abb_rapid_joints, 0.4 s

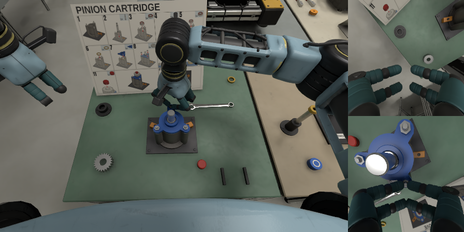R joints 81 20 -85 102 82 -93 21, 415 -9 102, 0 0 -100, 50 87 0, 4, tips 19 -10 109, 19 10 109, -19 6 107, -19 -6 107. L joints 90 76 -73 126 -79 104 -76, 372 287 216, 0 0 -100, -60 -80 0, 14, tips 19 15 109, 19 -15 109, -19 -14 109, -19 14 109. Torso joints 660. Base. Camera 120 -1 543, 49 -1 -87, -3 -100 0
T_ROB_R: MoveAbsJ [81.4,20.4,-85.3,101.5,82.2,-93.0,20.6], vmax, fine, tool0;
T_ROB_R: g_MoveTo 3.7;
T_ROB_R: Set_thumb [18.6,-10.4,109.3];
T_ROB_R: Set_index [18.6,9.5,109.3];
T_ROB_R: Set_middle [-18.6,6.0,107.4];
T_ROB_R: Set_ring [-18.6,-5.6,107.5];
T_ROB_L: MoveAbsJ [90.3,76.1,-72.5,125.6,-79.4,104.2,-76.3], vmax, fine, tool0;
T_ROB_L: g_MoveTo 13.7;
T_ROB_L: Set_thumb [18.5,15.0,109.2];
T_ROB_L: Set_index [18.6,-14.9,109.2];
T_ROB_L: Set_middle [-18.6,-14.2,108.6];
T_ROB_L: Set_ring [-18.6,14.2,108.6];
Set_torso [660.4];
Set_base [0.0,0.0,0.0];

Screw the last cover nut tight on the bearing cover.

T_ROB_R: MoveAbsJ [79.9,22.1,-84.3,104.1,81.2,-93.9,51.4], vmax, fine, tool0;
T_ROB_R: g_MoveTo 0.0;
T_ROB_R: Set_thumb [18.6,-2.6,103.6];
T_ROB_R: Set_index [18.6,-2.1,100.7];
T_ROB_R: Set_middle [-18.6,-1.6,101.6];
T_ROB_R: Set_ring [-18.6,2.0,101.8];
T_ROB_L: MoveAbsJ [90.2,76.2,-72.6,125.6,-79.5,104.1,-76.3], vmax, fine, tool0;
T_ROB_L: g_MoveTo 13.5;
T_ROB_L: Set_thumb [18.5,14.9,109.2];
T_ROB_L: Set_index [18.6,-15.3,109.4];
T_ROB_L: Set_middle [-18.6,-13.7,108.0];
T_ROB_L: Set_ring [-18.6,13.7,108.0];
Set_torso [661.3];
Set_base [-0.1,0.0,0.0];
